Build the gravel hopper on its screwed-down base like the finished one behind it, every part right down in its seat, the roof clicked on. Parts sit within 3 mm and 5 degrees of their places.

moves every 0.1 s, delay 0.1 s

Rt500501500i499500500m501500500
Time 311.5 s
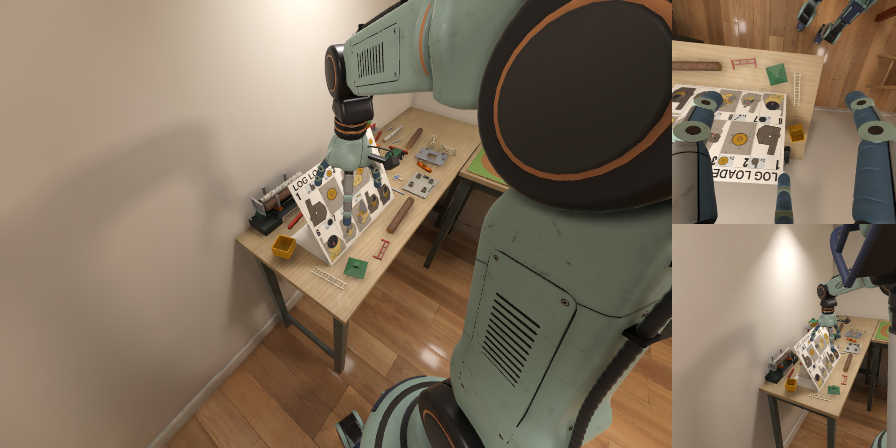C548 R510600358500600500411500454142t500418647i571541647m429541647e539514280

R494503499501502500500t500512500i490494500m510494500
R485509498502504500500
R477514496504506499500t500510499i491495499m509495499
R471516493504508499500t500507499i491495499m509495499
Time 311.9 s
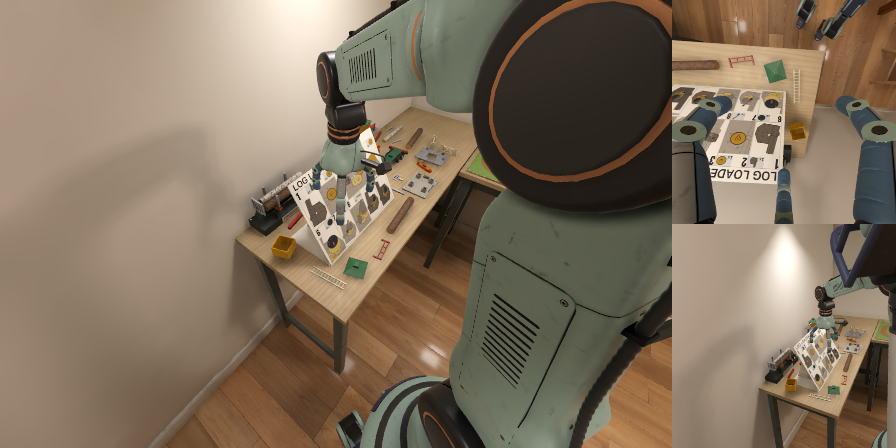C548 R506602358501600502409502458125t500429647i561535647m439535647e538514280

R468517491505508500500t500506500i490495500m510495500
R467518490505508500500t500505500i490494500m510494500
R468517491506508499500t500506500i489494500m511494500
R468518493506508499500t500507500i490494500m510494500
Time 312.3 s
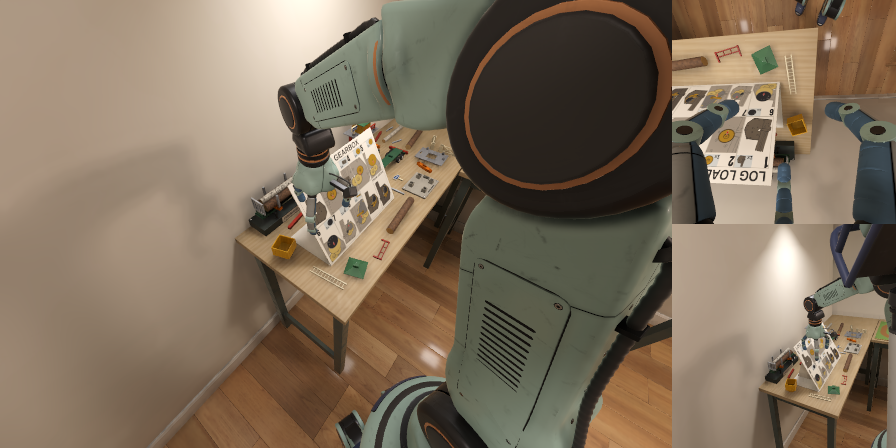C548 R494609355503600509405505468105t500436647i551530647m449530647e535515280

R468519496506508500500t500508500i490494500m510494500
R469519498507508500500t500509500i490494500m510494500
R469519501507508500500t500509500i490494500m510494500
R469519503507508500500t500509500i490494500m510494500
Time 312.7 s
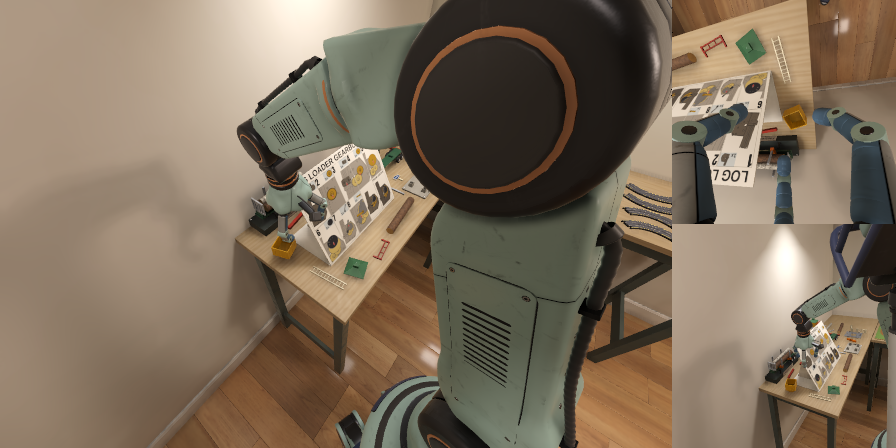C548 R479618353506598519402510482076t500448646i537522647m463522647e528517283

R471518507507508500500t500512500i490494500m510494500
R473518509507508500500t500512500i489494500m511494500
R475518512507508501500t500512500i491495500m509495500
R477518514507507501500t500512500i495497500m505497500
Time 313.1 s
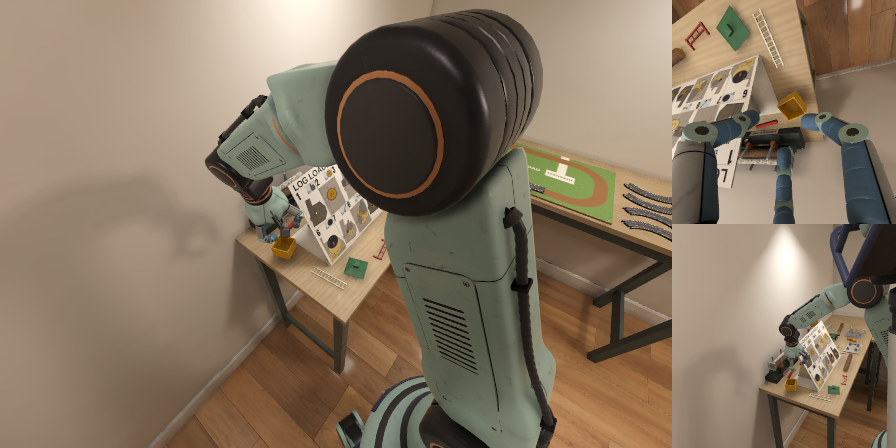C548 R467626356510596528401511495048t500462647i525515647m475515647e518522288

R480517516507507501500t500512500i497498500m503498500
R483517518506507501500t500506498i491495496m509495496
R486518519505506501500t500519491i473484484m527484484
R489518520505506501500t500507498i492495497m508495497
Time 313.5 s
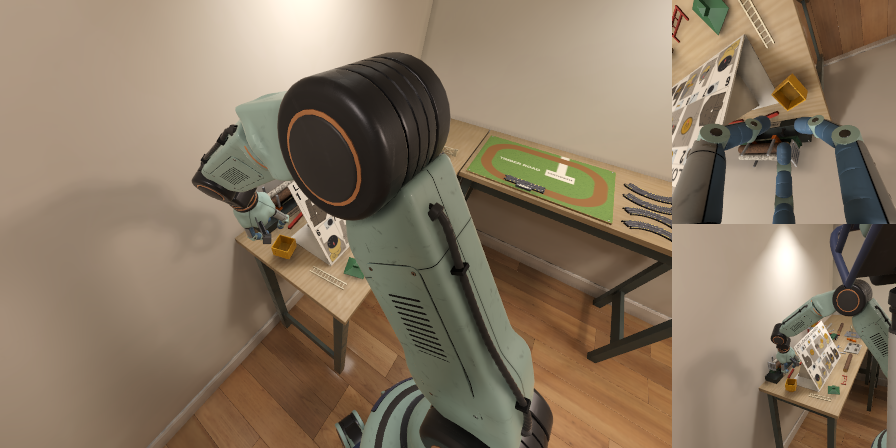C548 R459632363512593535401510506031t500474646i519511646m481511646e509529294

R493517520505507501500t500515495i486492492m514492492
R495517520504507501500t500492505i514509507m486510507
R498517520503506501500
R500516520503506501500i513509506
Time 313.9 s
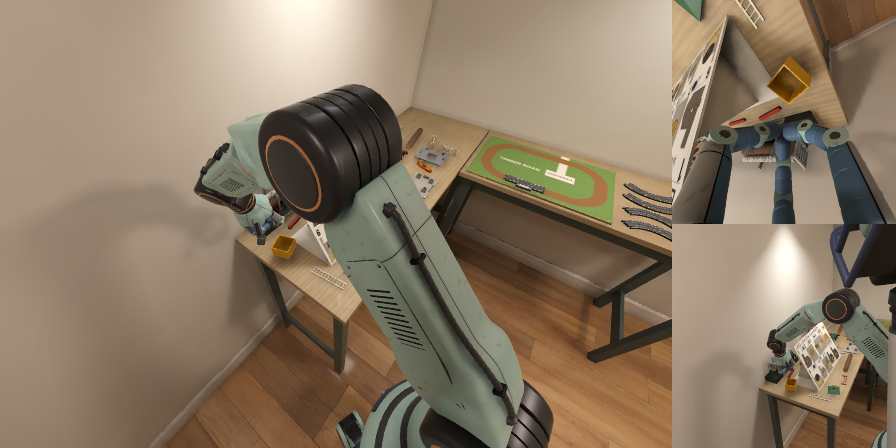C548 R455641373515591540402508517012t500483644i511506643m489506643e502536300

R503515519503506502500
R505515519503506502500
R506514518502506501500
R507514518502506501500
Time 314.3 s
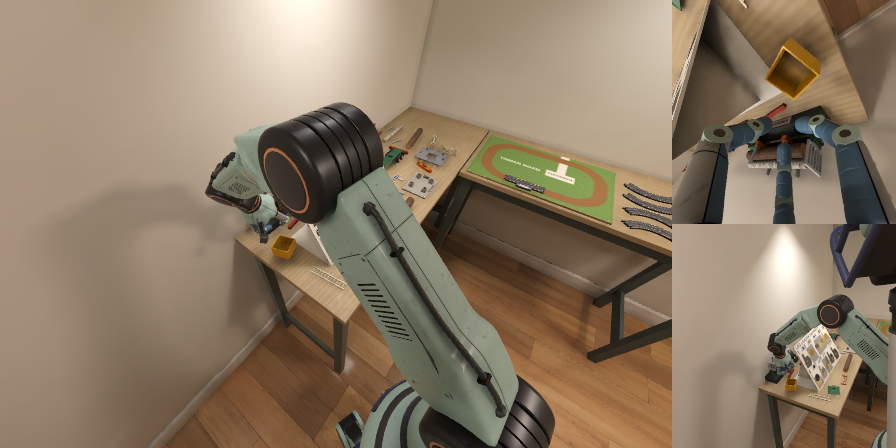C548 R457648381517589542404506527031t500476646i520512646m480512646e500543305

R508513517502505501500
R509513517502505501500
R509512516501505501500
R508513515501506501500
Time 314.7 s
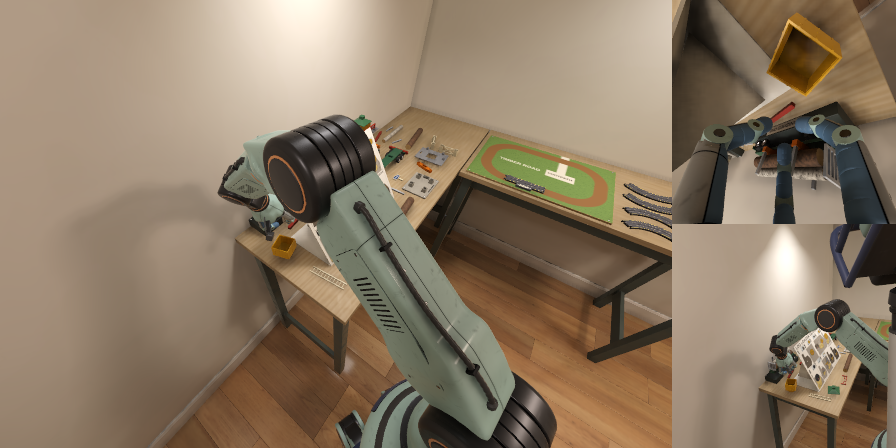C548 R460653389519589542406504535031t500476646i520512646m480512646e499548310

R508513514501506501500
R509513514501506501500
R508512513501507501500
R508511513501507501500
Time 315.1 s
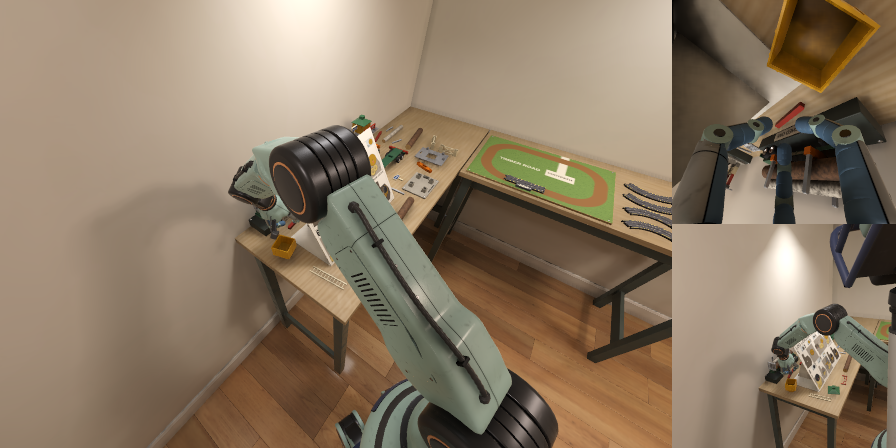C548 R464658394521589541409502542031t500476646i520512646m480512646e498554315

R508512513500507501500
R507511514500506501500
R505511514500505501500
R504509514500504501500
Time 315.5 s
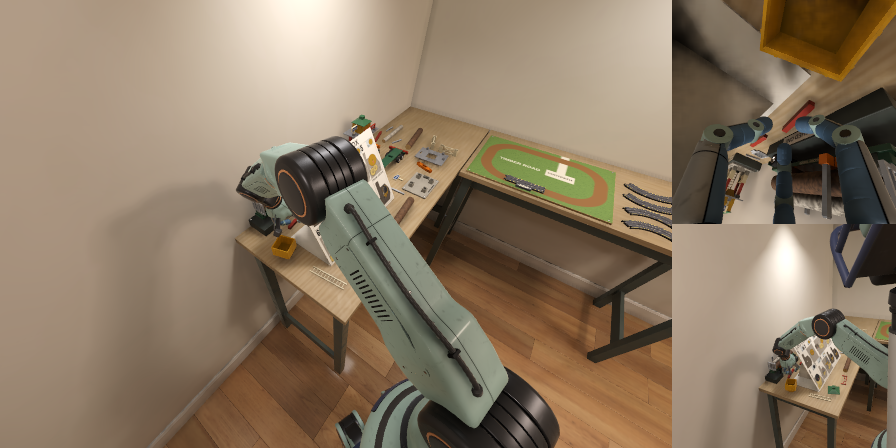C548 R467664401524589539415501552031t500476646i520512646m480512646e498560319

R502508514500503501500
R501507514500503501500
R500505510
R500503505
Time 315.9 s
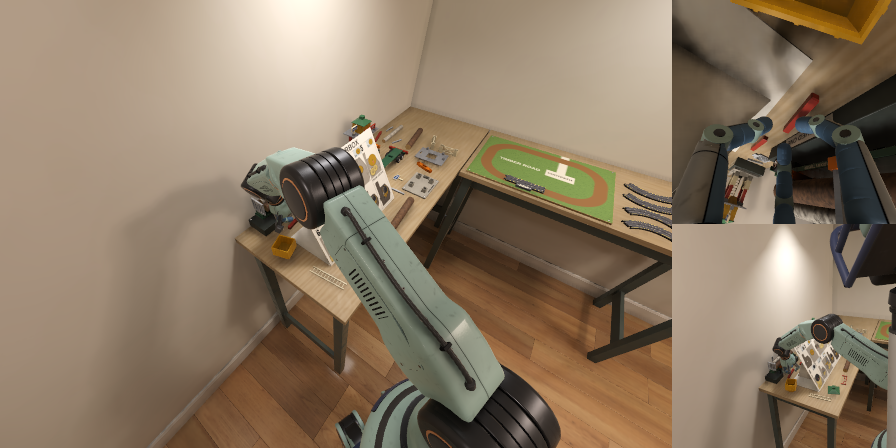C548 R468667407525589537417500556031t500476646i520512646m480512646e498566323

hold
hold
hold
R499505500
R498509500
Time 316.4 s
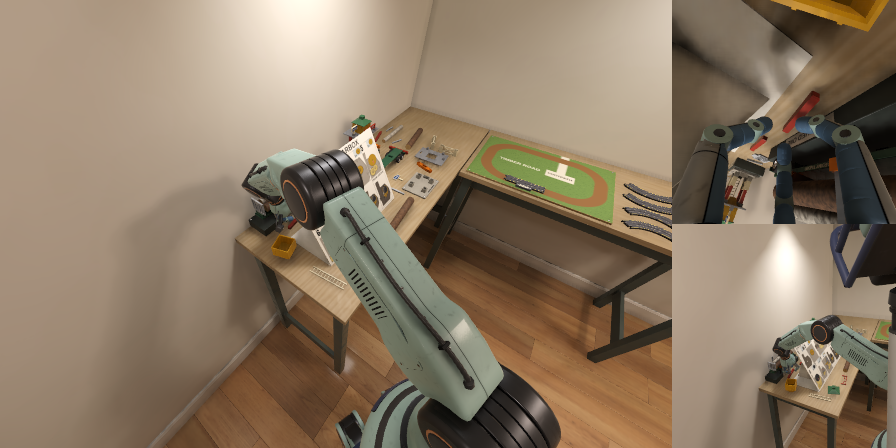C548 R468668407525589538417499556031t500476646i520512646m480512646e498568324

R497512500
R497511500
R498511500
R498509500
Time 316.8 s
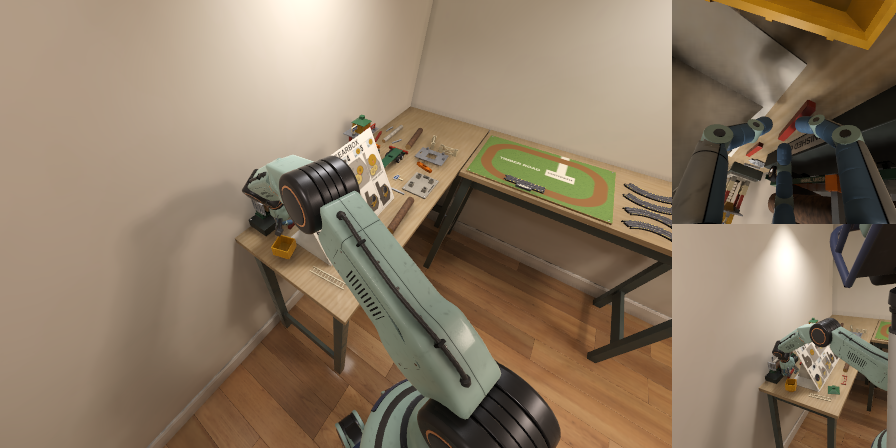C548 R467673407525589538417499556031t500476646i520512646m480512646e497571325

R499505500
hold
hold
R499502494499503502500i502501501
R497502487497505504500
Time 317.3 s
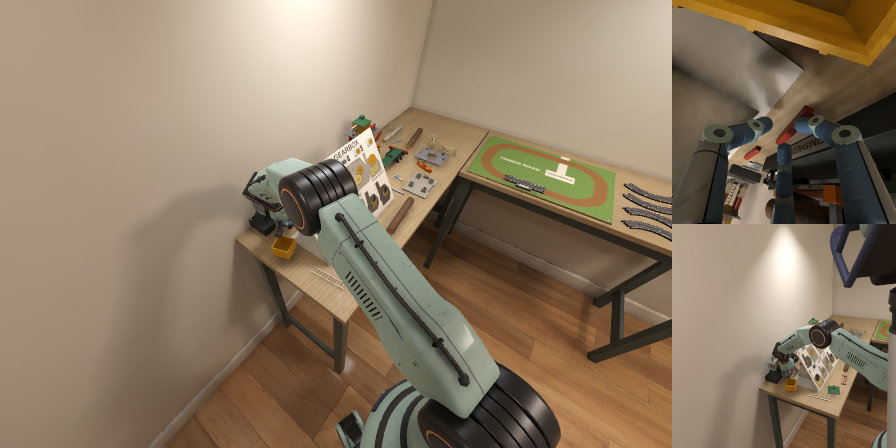C548 R466674407525589538417499556030t500476646i519512646m480512646e496573325

R495502484497502504500i504501501
R493501484499497503500
R492501484501492502500i505501501
R491500484503488501500i501500500
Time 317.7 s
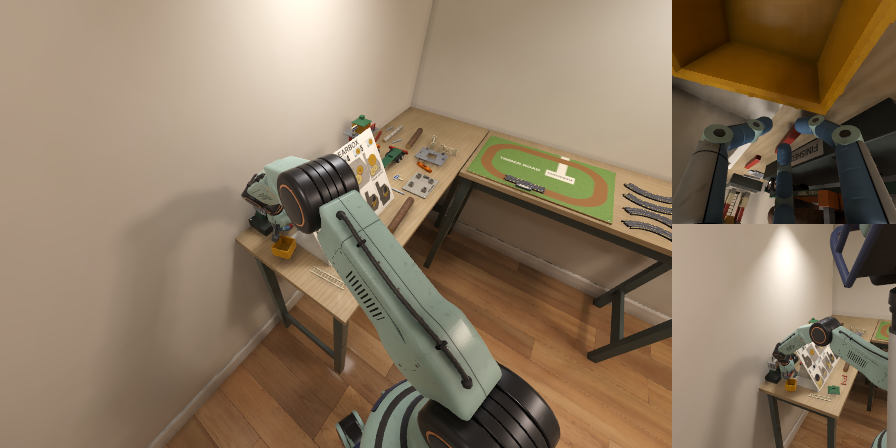C548 R465675401521592534419497558031t500476646i521512646m480512646e496569323

R490500485504485499500i499500500
R490499487504483498500
R490499489504483497500
R491499491505483497500
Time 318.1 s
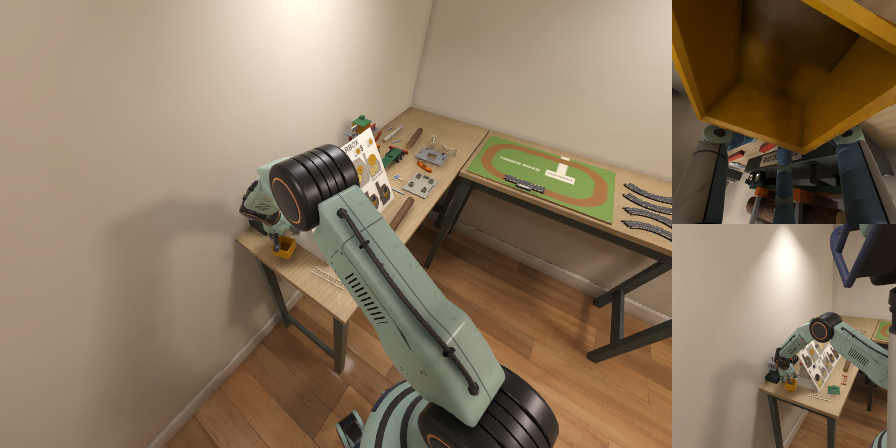C548 R461675396514590542410495542032t500476646i522512647m480512646e496562319

R491499492505482496500
R490499492504482496500
R490500493503483496500
R490499494503483495500
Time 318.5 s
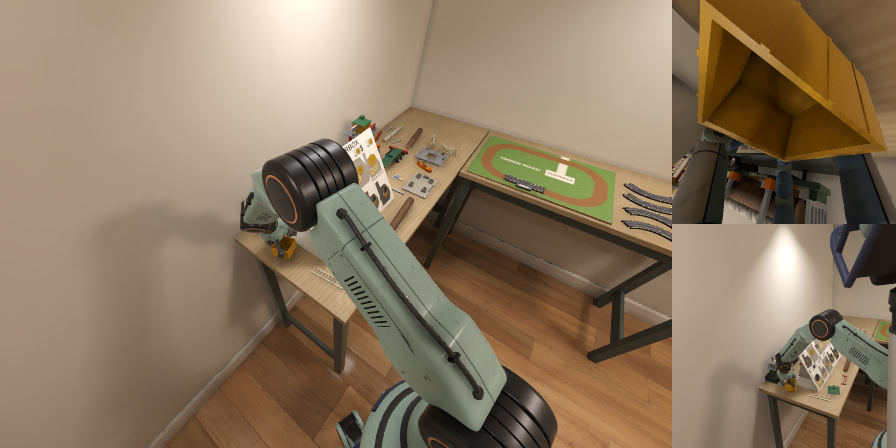C548 R456675392507586551401498516032t500476646i521512646m480512646e495559316

R490499494503483495500
R490499493503483495500
R490500494503483494500
R490500494503483493500
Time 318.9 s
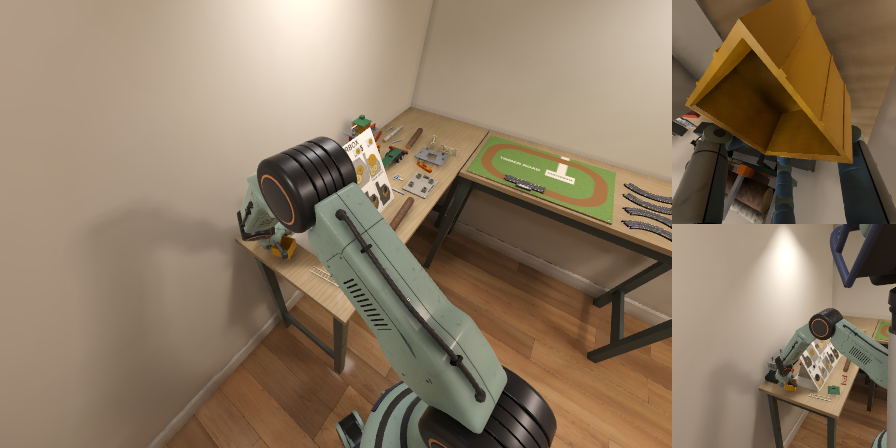C548 R452674389499583555401505491032t500476646i521512646m480512646e494557314

R489500495502483493500
R488499495501483493500
R487499495501483493500
R487499495501483492500
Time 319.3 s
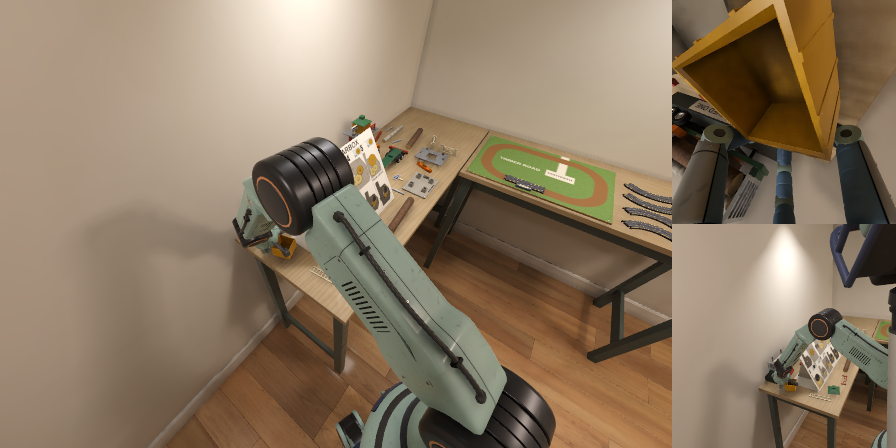C548 R446674386492582557408517463032t500476646i521512646m480512646e493557312

R487500495500484491500
R486500495500485491500
R486501495500485490500
R486501495499485489500
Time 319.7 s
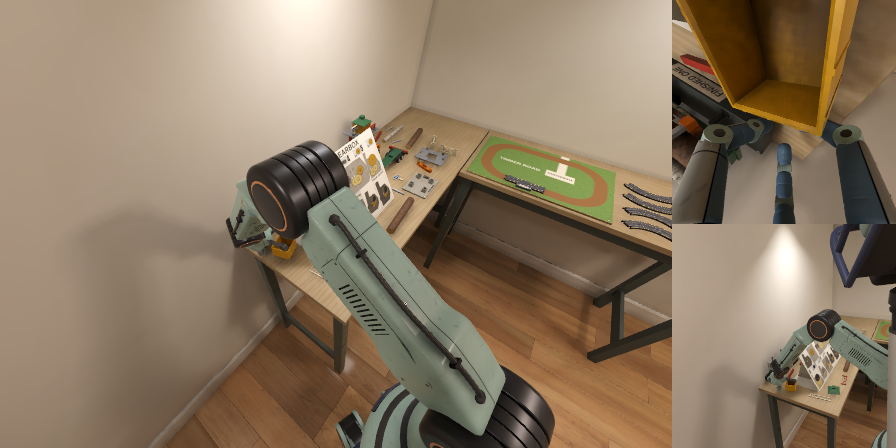C548 R441674384489583555421527445032t500476646i521512646m480512646e491557311

R485501495498487489500
R487499496498489489500
R492494498499493493500
R497488499
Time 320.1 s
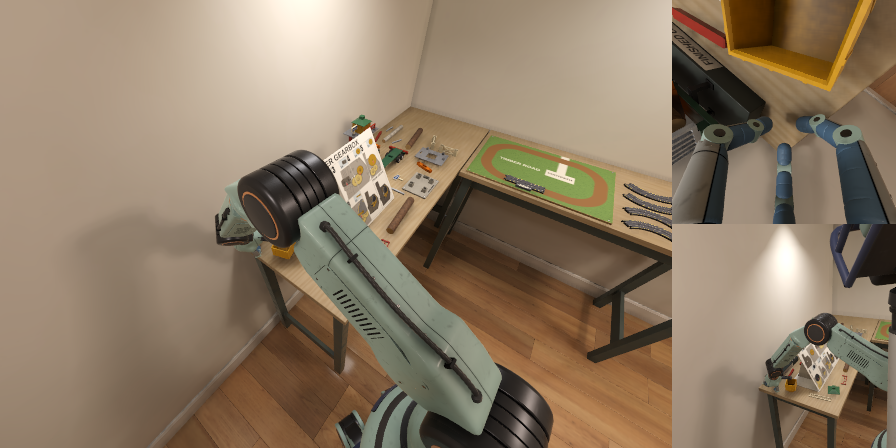C548 R435674382493585551441538429032t500476646i521512646m480512646e488560310

R500486500
R500488500
R500493500
hold
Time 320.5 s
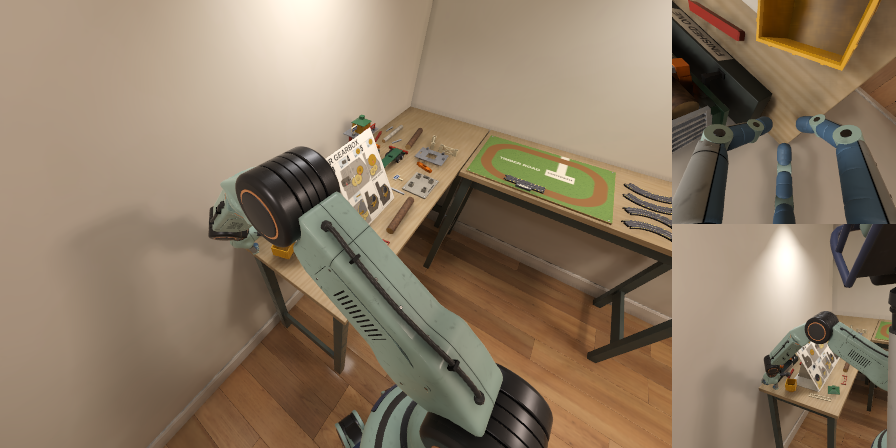C548 R434669382493586551443539427032t500476646i521512646m480512646e489558309

hold
R504497504502500495500t500499500i501500500m499500500
R507493506504499490500
R508488500503497486500t500499500
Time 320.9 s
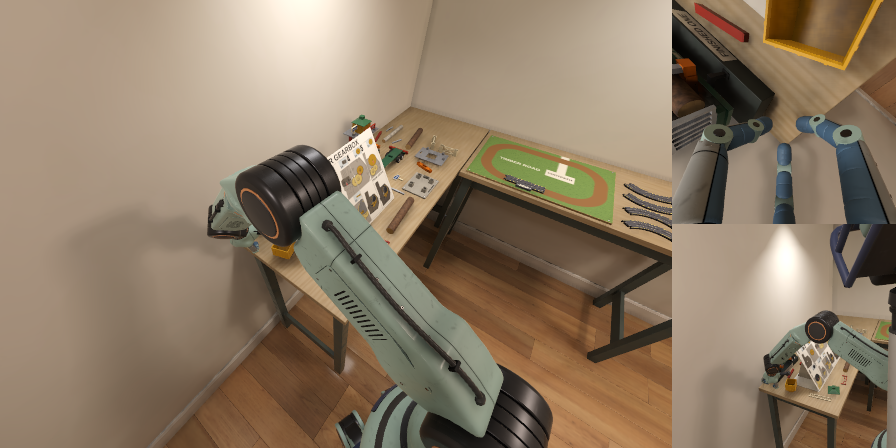C548 R434668382496585552445541428032t500476646i521512646m480512646e489557309

R509484495502496483500
R512485498500495482500
R516489505498494483500
R519493515497493484500
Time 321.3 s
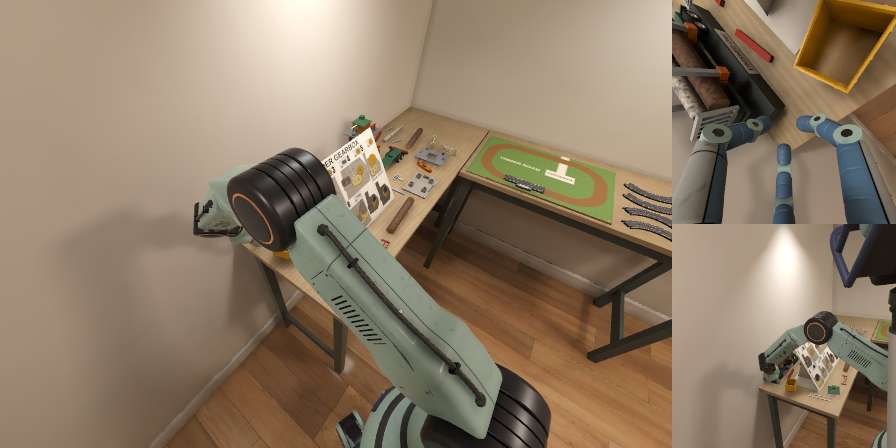C548 R439662382512583555460555426033t500475646i522512647m479512646e487557307

R520495523496494486500
R519498526496494489500
R519500526497494492500
R520505521499495499500
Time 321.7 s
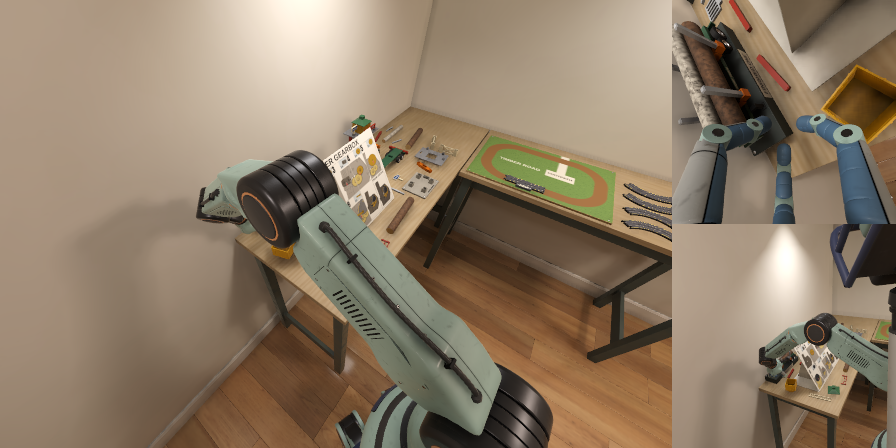C548 R448659391524582552479556420033t500475646i522512647m479512646e488561311

R521510516501497506500
R521513513502499510500
R519514512503500511500
R515513512503501510500
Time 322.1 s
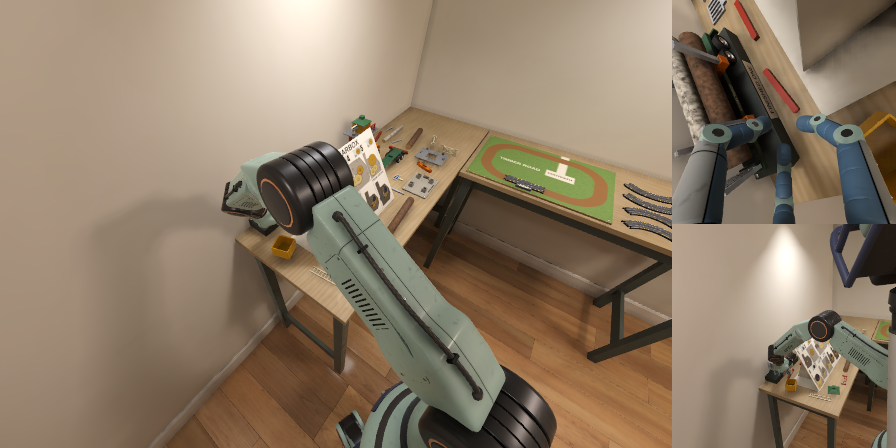C548 R456663398517583553480556419033t500475646i522512647m479512646e494559315

R513512512502502508500
R512511512502502507500
R510508511502502507500
R506504506
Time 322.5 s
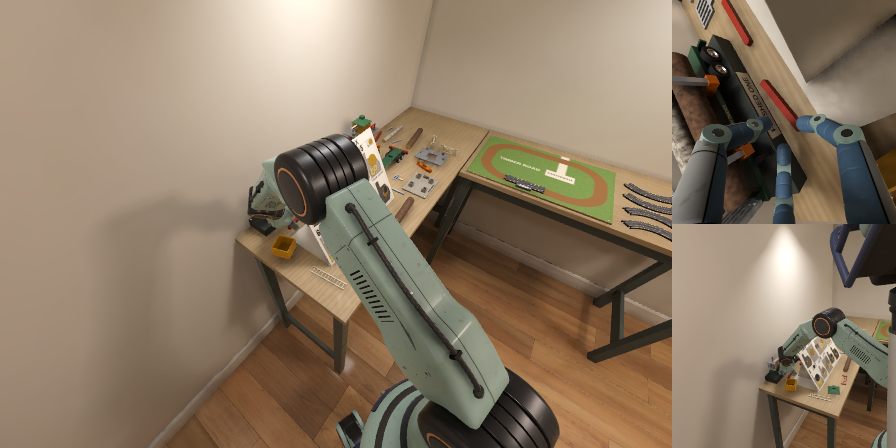C548 R462669404508583556472555422033t500475646i522512647m479512646e499559319

R502501502
R500500501501500500500
hold
hold
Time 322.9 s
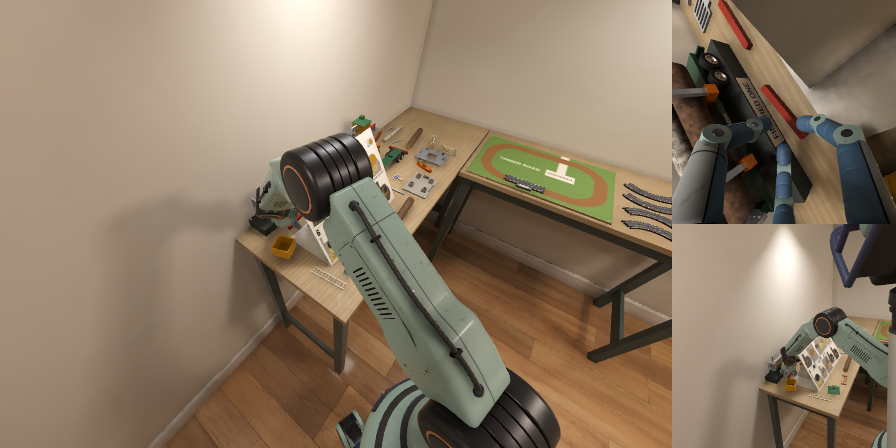C548 R464670406505582557469555423033t500475646i522512647m479512646e500559320

hold
R500506500500501500500
R500512501
R499513501
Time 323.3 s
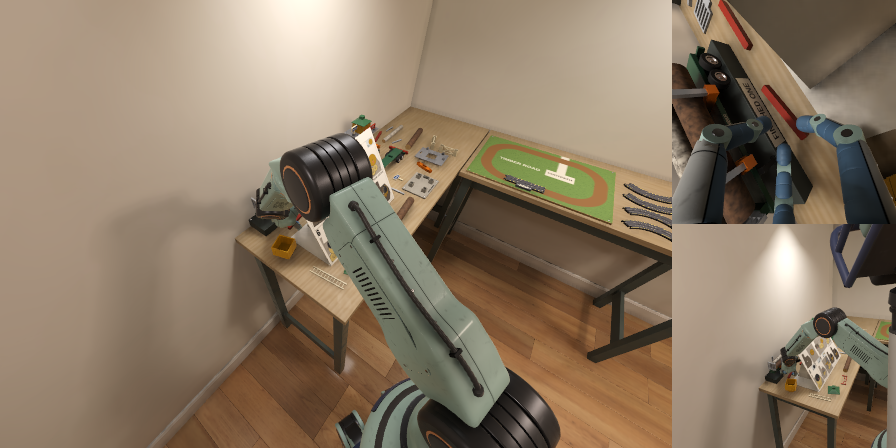C548 R464671406505582557468556423033t500475646i522512647m479512646e500560320

R500511500
R500508500
R500507500t500505500i495497500m504497500
R500505500t500503500i498499500m501499500
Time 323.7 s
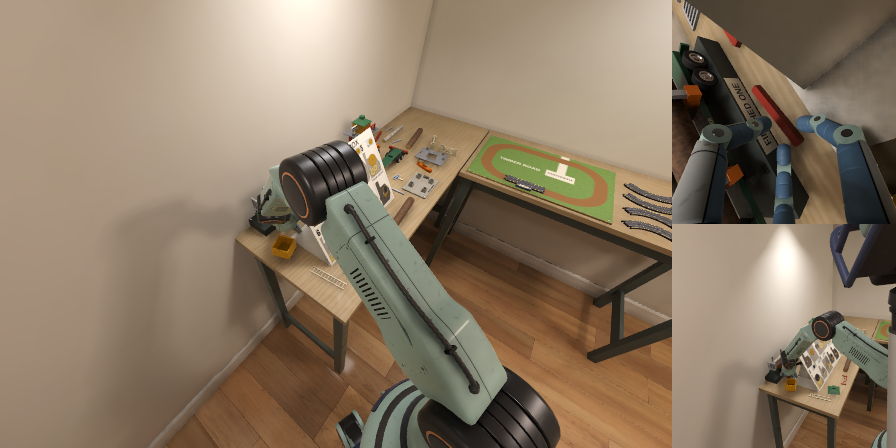C548 R464675406506582557468556423033t500475646i522512647m479512646e499563322

Rt500505498i493496497m507496497
R500501500t500505500i496498500m504498500
R500501500t500503501
R500501500t500502501i498499501
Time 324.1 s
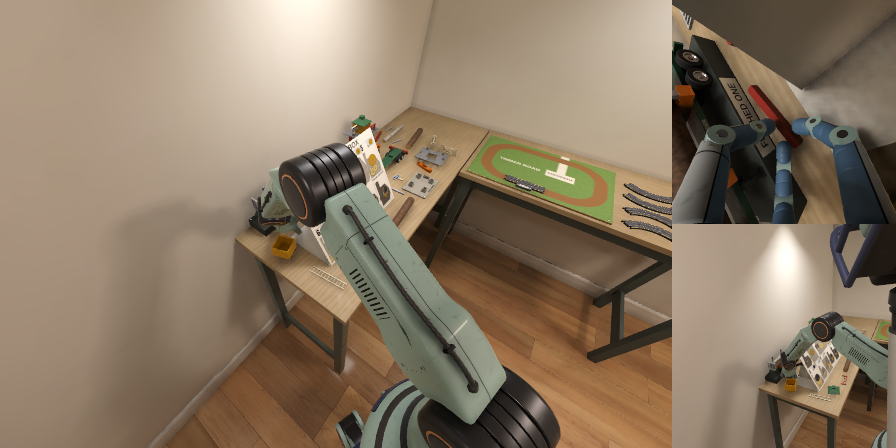C548 R464677406506582557468556423021t500481645i516509645m484509645e498564322

R500501500t500504500i496498500m503498500
R500501500t500502499i498499499m502499499
Rt500507497i492495496m508496496
Rt500501499i498499499m501499499
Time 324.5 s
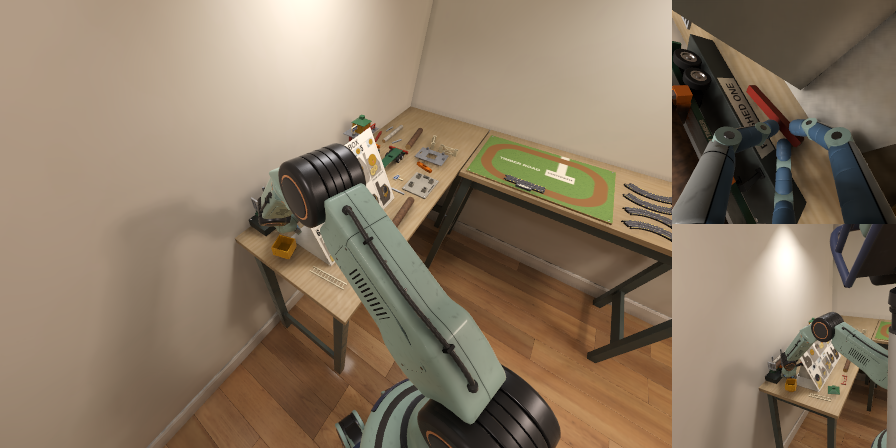C548 R464677406506582557468556423016t500485646i514508646m486508646e498564322

Rt500505498i493496497m506497497
Rt500508497i488494494m511495495
Rt500509496i486493492m513494493
hold
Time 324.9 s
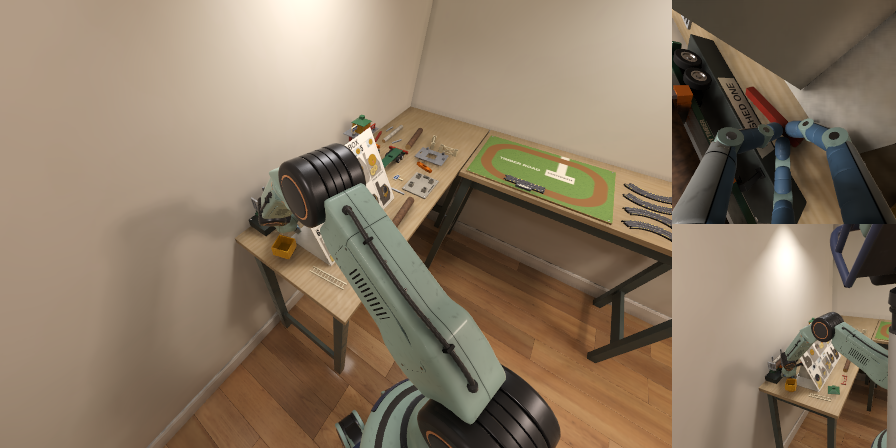C548 R464677406506582557468556423005t500491643i510504644m489504644e498564322

Ri488496493
R500500499t500492504i503506503m499504503
R499500497m499505503
R498500495i504507504m498506504
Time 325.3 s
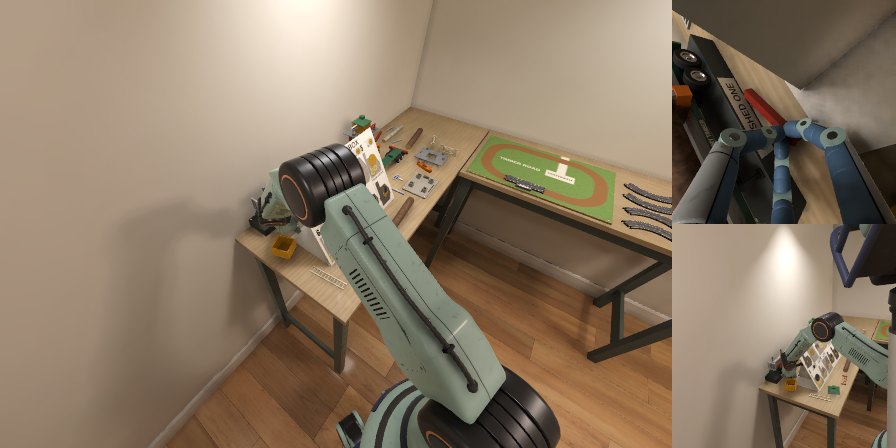C548 R464677406506582557468556423003t500494642i510502644m489503644e498564322

R498501494i502503502m499506503
R498500495i500501500
R498499495
R498497496i499499499m501500499
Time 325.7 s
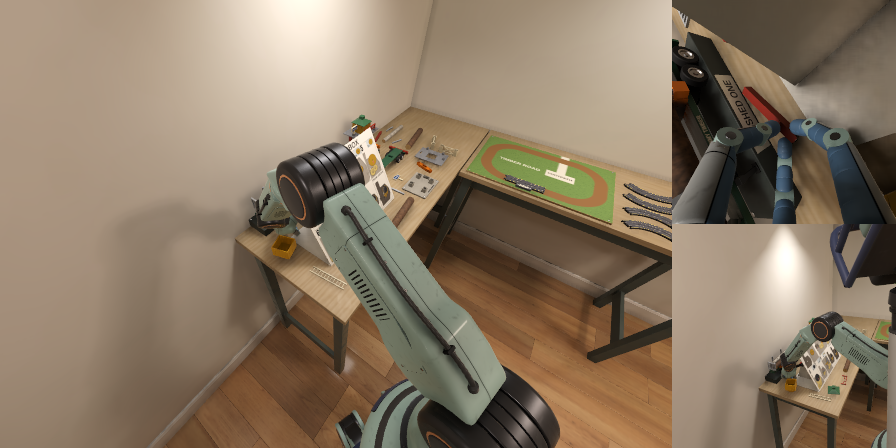C548 R463677404506582557468556423015t500486646i514509648m487509649e498563321

R498495497i498499499
R499495498
R500495499i498499499m502499498
R500496500m502498498
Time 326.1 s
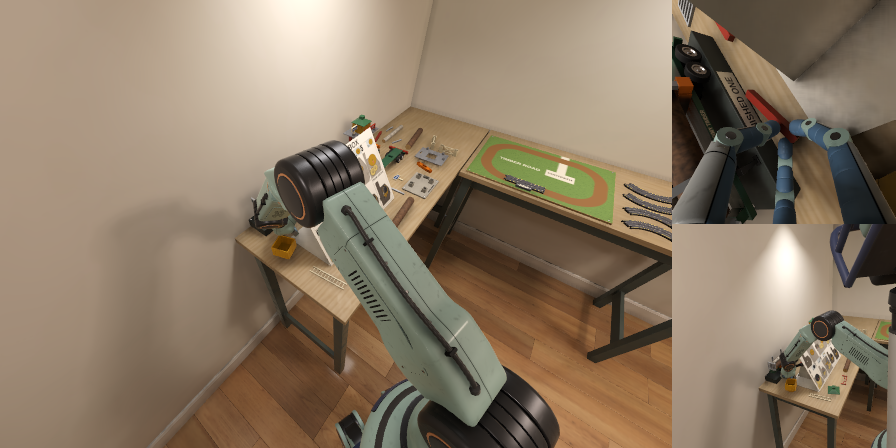C548 R462676402506582557468556423015t500486646i513508647m487510648e497562320

Ri498498499
Rm502498499
hold
Ri497499499
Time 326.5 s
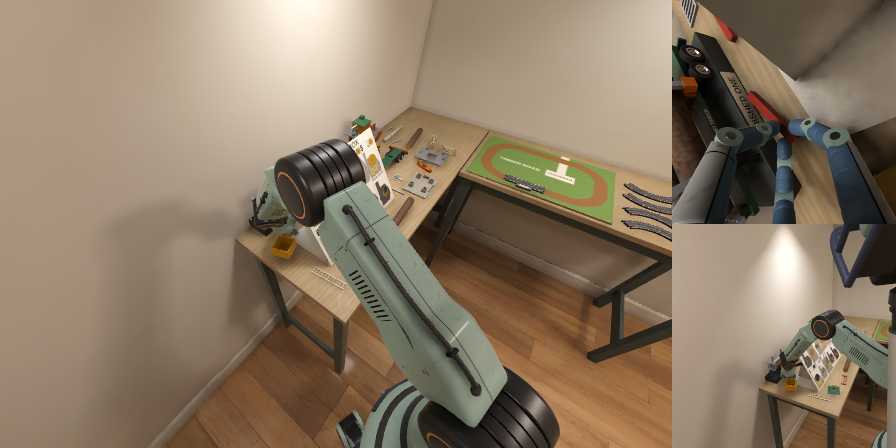C548 R462674402506582557468556423013t500486646i513507647m487508647e498561320

hold
Ri497500499
R500499500499501500500
R499495499496501501500
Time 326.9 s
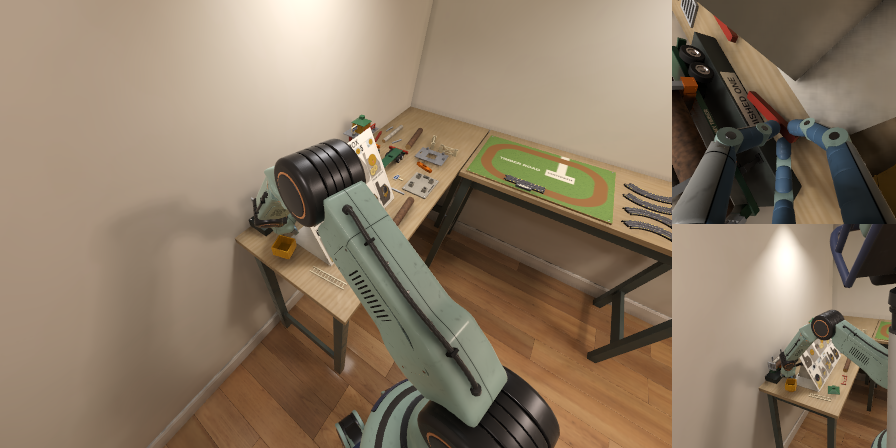C548 R462675402506582557468556423013t500486646i513506647m487507647e498561320

R496491498494501502500m503499499
R495489498492501503500
R494490497491502503500
R493490497491502503500
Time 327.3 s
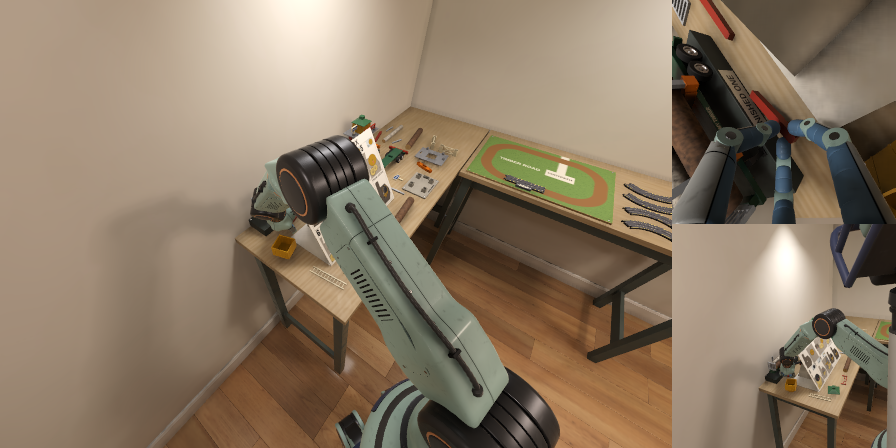C548 R461672401505586550465548420013t500486646i512507647m487507647e499559320

R492490496490502504500m503499499
R491489495490503504500
R490490493490505504500i497501499
R487491491490506504500m504499499
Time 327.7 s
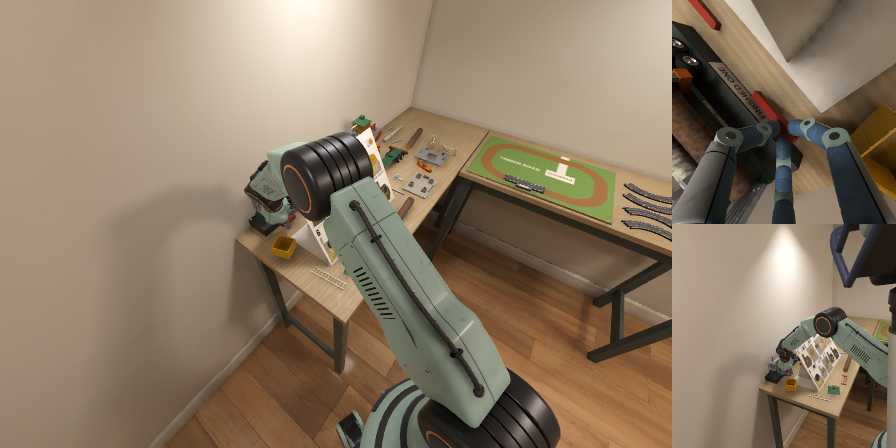C548 R457667399501593537460534415012t500486646i512507647m487507647e500559320

R484493490491507504500
R482497488493508504500i497500499m504500499
R481501486496509502500
R481504485499510500500
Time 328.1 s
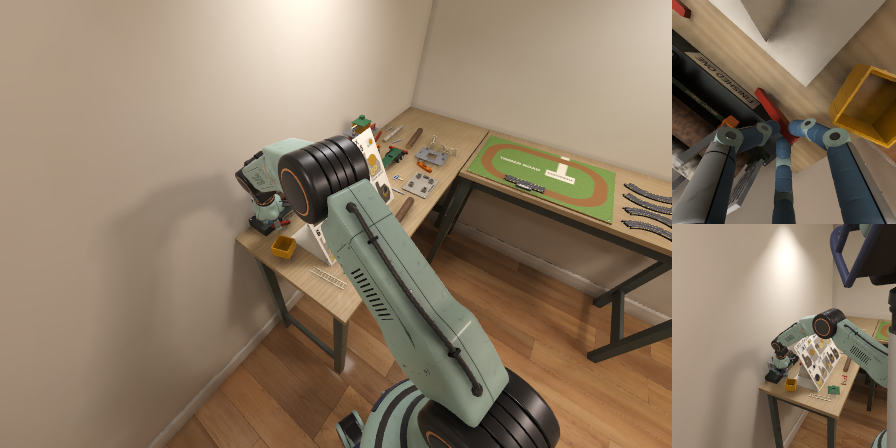C548 R451664394499597525449521416013t500486646i513508647m488507647e499560320

R482507486502510499500
R484511486505509497500
R485513486507508495500
R487514486509507493500i496499498
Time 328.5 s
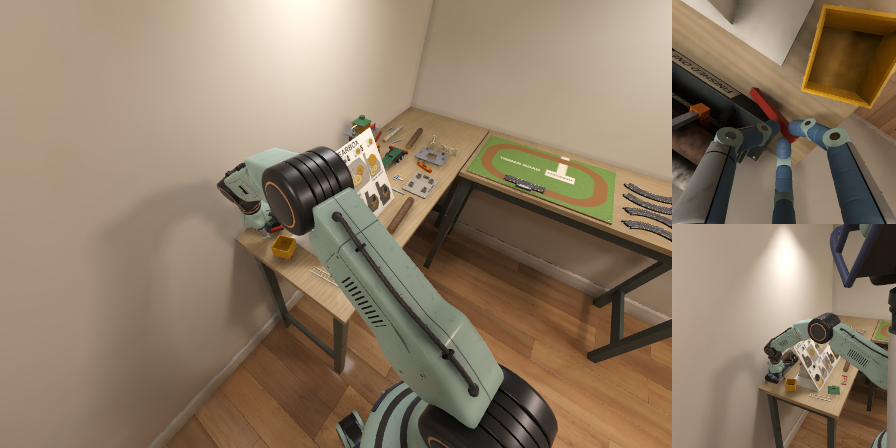C548 R443667388504596527438524425013t500486646i513508647m488507647e493563317

R488514487509506492500
R491514488509504492500i496499499m504500498
R492513488510502492500i496499499
R493511489510501492500
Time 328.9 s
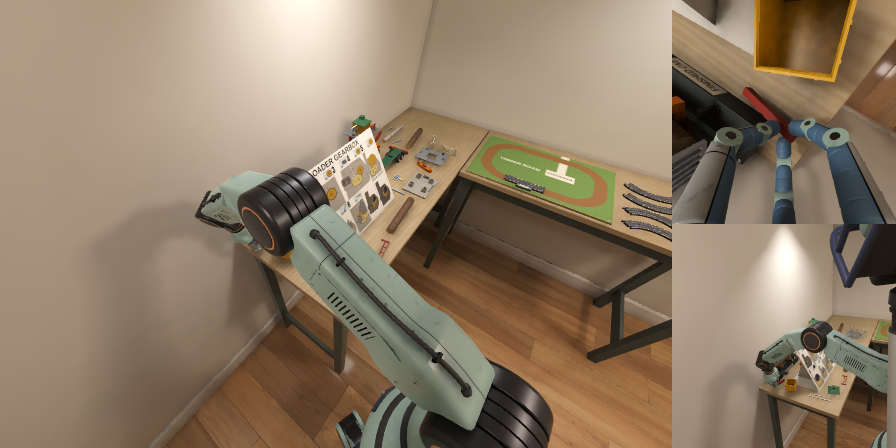C548 R439672383516592537435538434012t500486646i512507646m488507647e484569312

R494510489509499493500
R495508490507497494500
R496506491505497496500
R498503494503498498500
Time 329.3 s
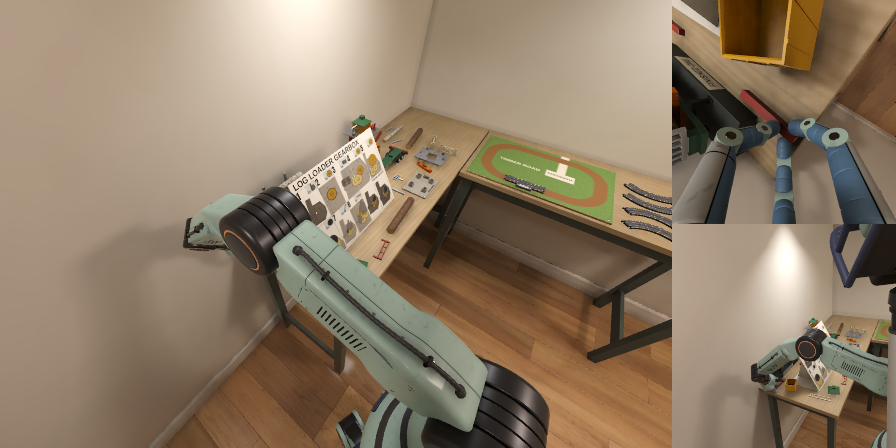C548 R436677378526583550441555440012t500486646i512507647m488507647e478574308

hold
hold
hold
Rt500490500i506506499m494506499
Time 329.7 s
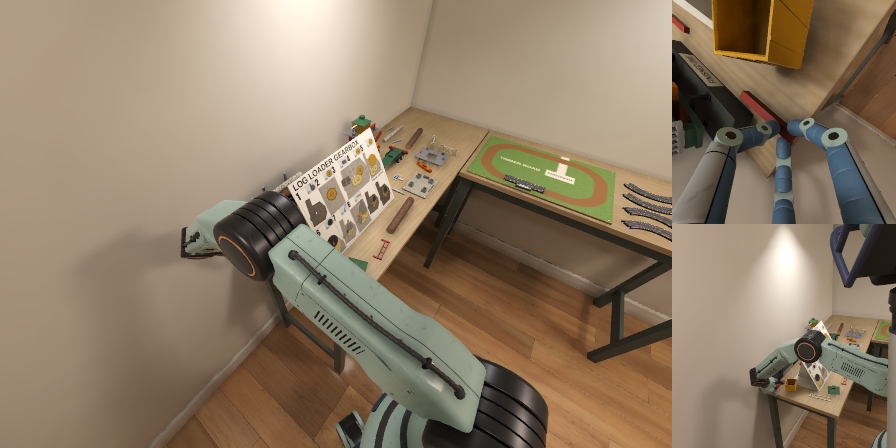C548 R436678377526581553443557441012t500486646i512506647m488507646e477574306

R500499500i507507498m493507498
R500498500i508507499m492507499
R500496500i508506500m495502501
R500490501500501500500i505502501
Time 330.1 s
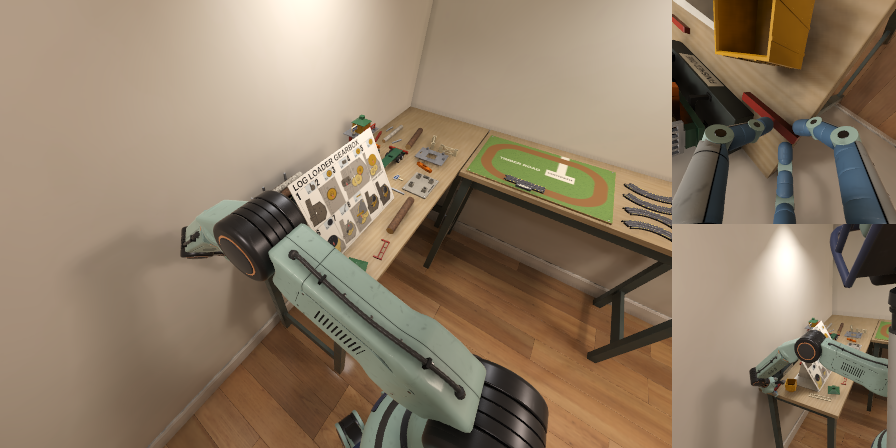C548 R436677377526581553443557441028t500477646i517512645m482513645e477574306

R500484501499503501500i502500501m499499501
R500486501498508504500i499498501
R500491501498513506500
R500496502498516507500
